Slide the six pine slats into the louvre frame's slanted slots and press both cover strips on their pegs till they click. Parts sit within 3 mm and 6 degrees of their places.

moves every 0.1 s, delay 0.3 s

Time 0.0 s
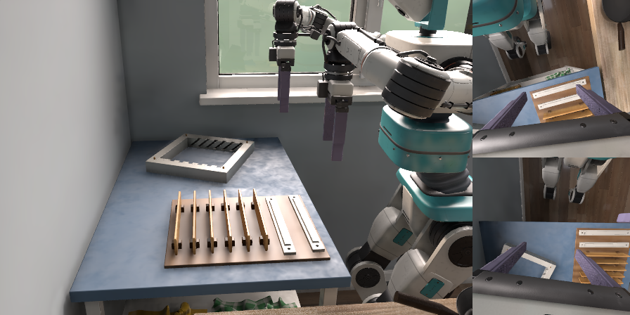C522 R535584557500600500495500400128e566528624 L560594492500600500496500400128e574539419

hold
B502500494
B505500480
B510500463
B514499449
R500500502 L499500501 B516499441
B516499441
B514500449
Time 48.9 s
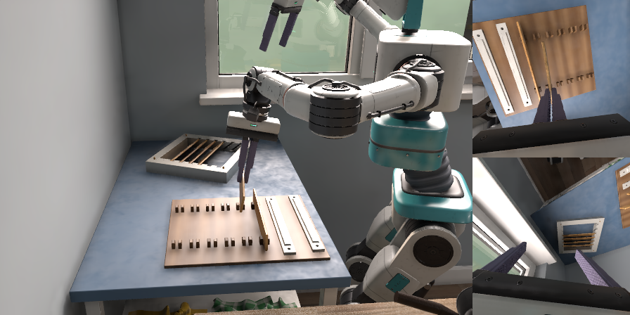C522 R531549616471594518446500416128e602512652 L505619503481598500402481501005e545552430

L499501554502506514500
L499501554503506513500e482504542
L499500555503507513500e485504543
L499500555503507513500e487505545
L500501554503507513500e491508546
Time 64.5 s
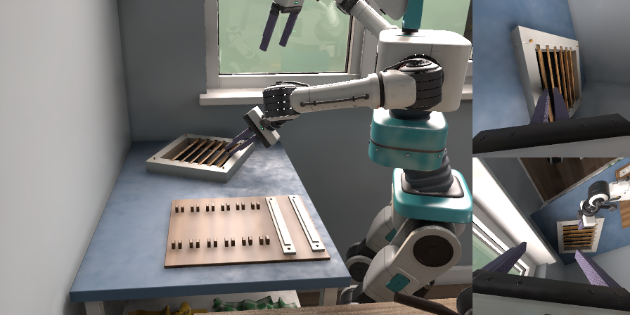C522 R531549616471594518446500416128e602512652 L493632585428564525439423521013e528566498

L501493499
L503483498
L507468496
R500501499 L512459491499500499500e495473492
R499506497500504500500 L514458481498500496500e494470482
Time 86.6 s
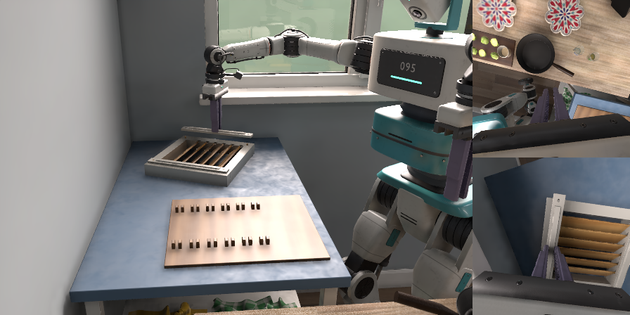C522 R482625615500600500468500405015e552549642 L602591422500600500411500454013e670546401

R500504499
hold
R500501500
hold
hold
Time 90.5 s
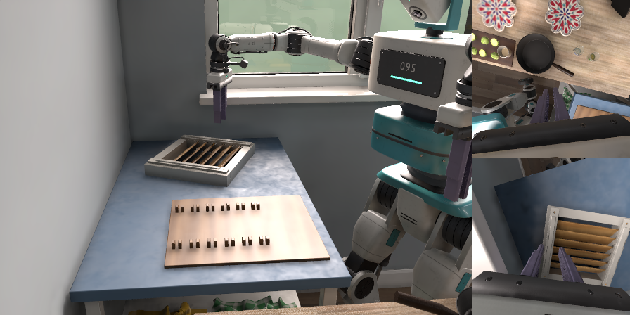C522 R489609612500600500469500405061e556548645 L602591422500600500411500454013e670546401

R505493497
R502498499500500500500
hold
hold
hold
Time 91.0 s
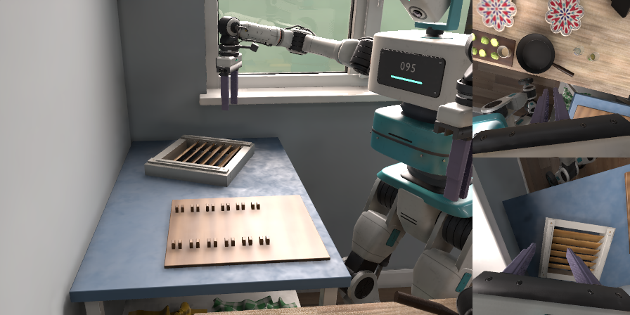C522 R495599609500600500469500405080e558548647 L602591422500600500411500454013e670546401

hold
hold
hold
hold
hold
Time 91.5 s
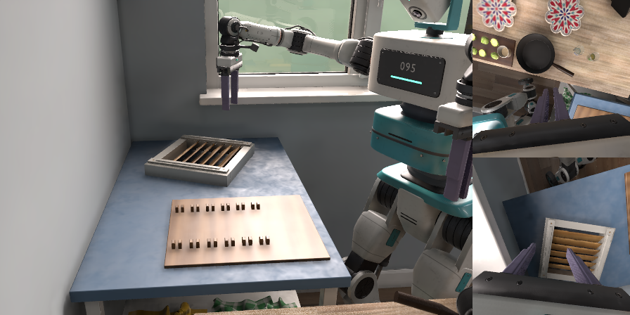C522 R495599609500600500469500405080e558548647 L602591422500600500411500454013e670546401

hold
hold
hold
hold
hold
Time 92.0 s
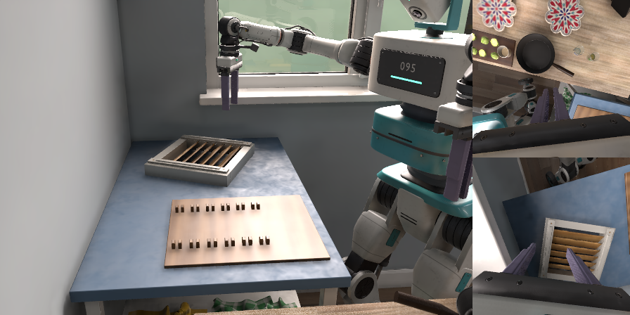C522 R495599609500600500469500405080e558548647 L602591422500600500411500454013e670546401

done
